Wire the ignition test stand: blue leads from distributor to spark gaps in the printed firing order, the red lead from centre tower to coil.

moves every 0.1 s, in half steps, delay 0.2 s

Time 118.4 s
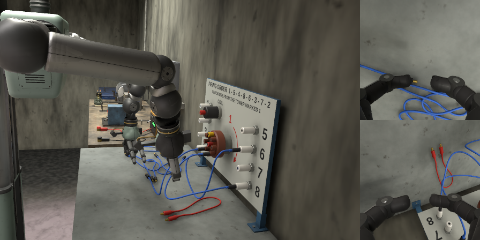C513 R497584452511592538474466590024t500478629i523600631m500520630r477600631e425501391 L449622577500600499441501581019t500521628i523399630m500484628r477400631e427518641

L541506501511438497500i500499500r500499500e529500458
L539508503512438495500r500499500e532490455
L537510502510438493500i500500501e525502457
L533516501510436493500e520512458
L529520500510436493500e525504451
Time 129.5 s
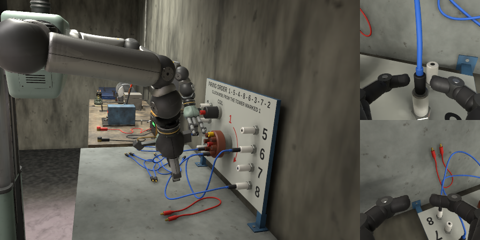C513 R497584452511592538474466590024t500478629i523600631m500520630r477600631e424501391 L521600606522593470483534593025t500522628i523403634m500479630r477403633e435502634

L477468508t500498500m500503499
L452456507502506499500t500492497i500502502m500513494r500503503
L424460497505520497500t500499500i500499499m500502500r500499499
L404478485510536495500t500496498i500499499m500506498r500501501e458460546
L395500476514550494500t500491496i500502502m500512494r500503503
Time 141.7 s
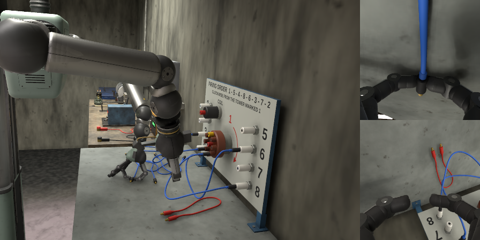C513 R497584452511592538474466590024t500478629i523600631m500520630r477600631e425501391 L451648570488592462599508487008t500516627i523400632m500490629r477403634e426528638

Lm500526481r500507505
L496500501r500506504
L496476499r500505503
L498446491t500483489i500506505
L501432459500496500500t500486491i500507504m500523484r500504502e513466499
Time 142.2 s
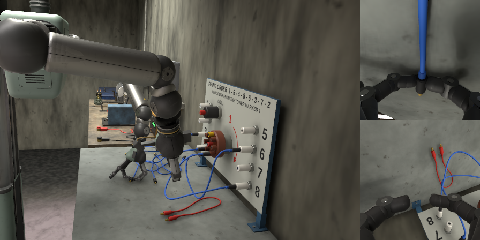C513 R497584452511592538474466590024t500478629i523600631m500520630r477600631e425501391 L451647570487592463599509487008t500515628i523403634m500490630r477412640e426528638

L505432424500490500500t500489494i500507504m500518489r500505503e528474477
L509436405500484500500t500492496i500507504m500513493r500506503
L510438401500480500500i500507504r500504502
L510440401498476501500i500507504r500501500
L511434403498472501500i500507504r500501500
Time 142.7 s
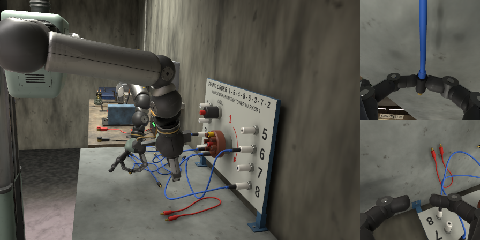C513 R497584452511592538474466590024t500478629i523600631m500520630r477600631e425501391 L453630552491592461600508497008t500516628i523414641m500490630r477419644e430521636

L511422418498468501500
L513410433496466501500t500491495i500504502m500514492r500502501e522470475
L515400454495466503500m500513492r500502501e516460488
L519390470495468503500i500501500m500514492e511452497
L520388487493468502500t500489493m500517489r500501500e505446506
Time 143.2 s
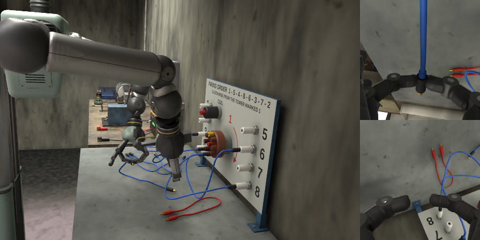C513 R497584452511592538474466590024t500478629i523600631m500520630r477600631e425501391 L457611531501591458597509522008t500516628i523421645m500490630r477421645e437517627

L520384495493468504500t500491495i500501500m500514492r500501500
L518388501491468508500t500489493m500517490
L518388501491468510500t500487492i500499500m500519487
L520384502488468511500t500485491i500499500m500522485r500499500
L520386502488468511500t500484489m500524482
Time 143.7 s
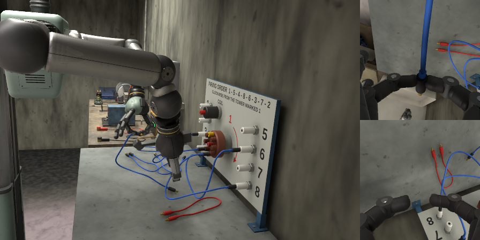C513 R497584452511592538474466590024t500478629i523600631m500520630r477600631e425501391 L464577526512588454583517553008t500516628i523424646m500490630r477423645e437503630

L520386502488466513500t500482488m500526480e491448510
L520386502488466513500e490444505
L522386504488466513500t500481487m500528479
L525392507485464515500
L533418522481456515500
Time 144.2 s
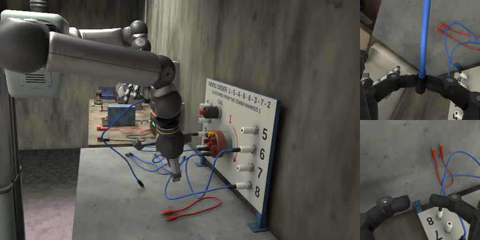C513 R497584452511592538474466590024t500478629i523600631m500520630r477600631e425501391 L470546526517584448560532573007t500515628i523422645m500490630r477422645e434489633

L539456538477450514500
L543512554476450510500
L540560564479456507500
L534586564482464505500e462576554
L531594559482468503500e458576546
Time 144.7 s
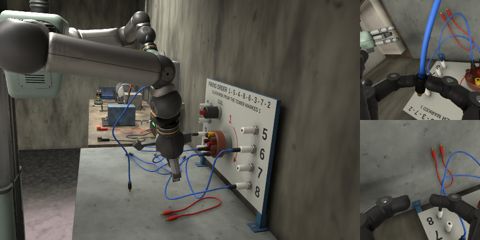C513 R497584452511592538474466590024t500478629i523600631m500520630r477600631e425501391 L481535535531576443521553582007t500515628i523422645m500490630r477422645e428488641

L530596556484472499500t500484489i500501500m500524483r500501500e456576537
L530594554484474499500t500487492i500502501m500520488r500502501
L535592554484474499500t500491495i500503501m500514493r500502501
L538596550483476501500t500489493i500501500m500517490r500501500
L547594540483478501500t500487491i500499499m500520487
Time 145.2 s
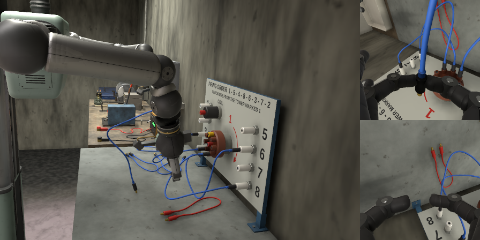C513 R497584452511592538474466590024t500478629i523600631m500520630r477600631e425501391 L492561551546568443496566575007t500515628i523424646m500489631r477423646e416509653

L556594531484480499500t500489493i500499499m500517490
L563588514488484499500t500487491i500499499m500520487r500499499e510554472
L568584503492488500500t500485490i500499500m500523485r500498499e526544460
L558562494494494498500t500483488m500525482e533534457
L542542491t500482487i500499500m500527480
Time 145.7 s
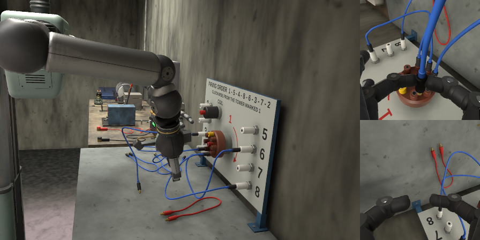C513 R497584452511592538474466590024t500478629i523600631m500520630r477600631e425501391 L507587560556560443483575563008t500515628i523424645m500489631r477424646e411528652

L523518494t500481486m500528478
Lt500484489i500501500m500525483r500501501
Lt500487491i500504502m500520488r500504502
L496496501t500491494m500514492
Li500501500r500501500
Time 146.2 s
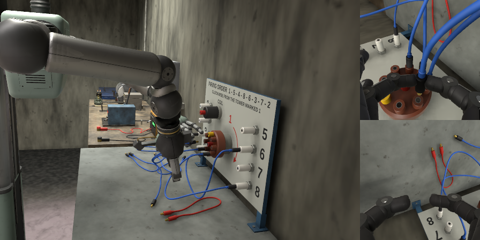C513 R498584452511592538474466590024t500478629i523600631m500520630r477600631e425501391 L515596559557559443482577562007t500515628i523423645m500489631r477423645e416533645

Li500499499r500499499
L498498499
L498496499i500497499r500498499
hold
hold
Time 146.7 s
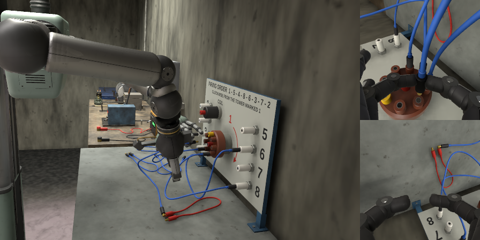C513 R498584452511592538474466590024t500478629i523600631m500520630r477600631e425501391 L515596558557559443482577562008t500515628i523425646m500489631r477425646e416533645

hold
hold
hold
L507498506499506504500
L514498510498510508500
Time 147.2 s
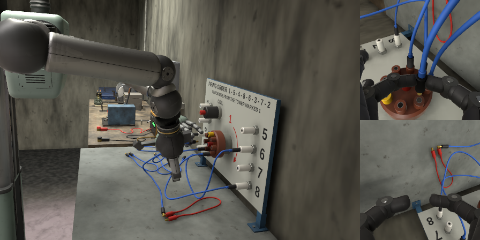C513 R497584452511592538474466590024t500478629i523600631m500520630r477600631e425501391 L515595558557559443482577562008t500515628i523423645m500489631r477424645e417533645

L518496511497510510500
L518498511498510508500
L518496511499506504500
L516496509
L515498506
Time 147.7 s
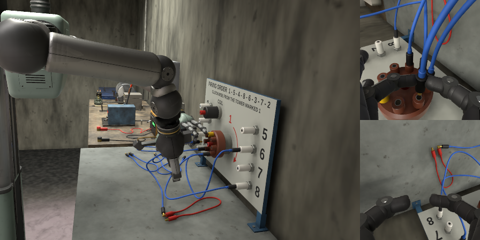C513 R498584452511592538474466590024t500478629i523600631m500520630r477600631e425501391 L520595560549561438483577562008t500515628i523423645m500489631r477424645e421530642

L515498506
hold
Lt500488493m500517491r500498500
Lt500487491m500520488
Lt500485490m500522486
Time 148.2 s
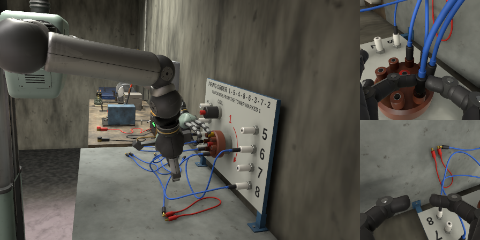C513 R497584452511592538474466590024t500478629i523600631m500520630r477600631e425501391 L523595561548561438482577562008t500515628i523423645m500489631r477424645e423530640

L503498503t500483488m500526482
L507496506t500481486m500528479
L509496507
L514496508
L518496509
L518496511
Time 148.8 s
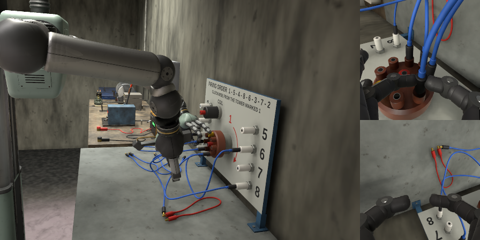C513 R497584452511592538474466590024t500478629i523600631m500520630r477600631e425501391 L524595561548562437482577562007t500515628i523423645m500489631r477422645e424530639

L516496511
hold
L516494511t500482489m500529477
hold
hold
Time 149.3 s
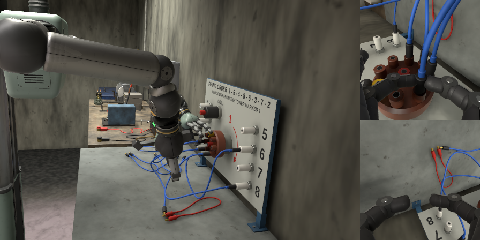C513 R497584451511592538474466590024t500478629i523600631m500520630r477600631e425501391 L525595562548562437482577562007t500514628i523423645m500489631r477422645e425530638

L505496506500500500500t500485490m500526481
L498498501t500493496m500512493
L496500501t500500499m500501500
Lt500501500m500500501
hold
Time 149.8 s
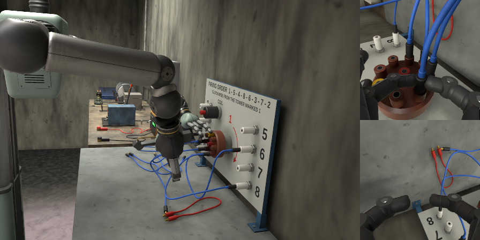C513 R497584452511592538474466590024t500478629i523600631m500520630r477600631e425501391 L525595562547562437482577562007t500515628i523423645m500489631r477422645e425529639

Lt500501500m500500499
Lt500502500m500499499
Lt500506500i500494497m500493499r500494497
Lt500509500i500485492m500491499r500486492
Lt500506501i500483490r500486492
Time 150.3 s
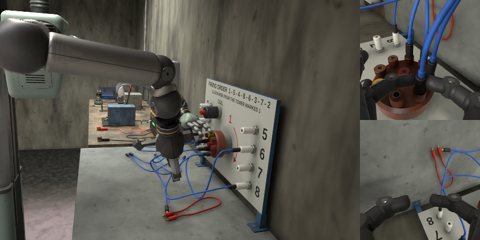C513 R497584452511592538474466590024t500478629i523600631m500520630r477600631e425501391 L525595562547562437482576562012t500517628i523423645m500487631r477422645e424529639

Lt500502501i500485490m500497500r500487491
L496496501t500499501i500489492r500489492
L493494502i500492494m500501500r500491493
L479484515i500495496r500494495
L460474530m500501500
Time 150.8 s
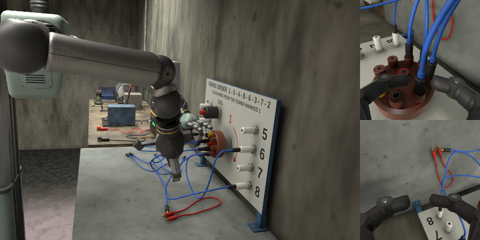C513 R497584452511592538474466590024t500478629i523600631m500520630r477600631e425501391 L525595562547562437482576562026t500523629i523403633m500479630r477404635e424530639

L439470551504500501500i500499499
L425474572506500502500r500498498e442468564
L420482583507502504500
L418490589511502505500
L420492589513502506500r500497497
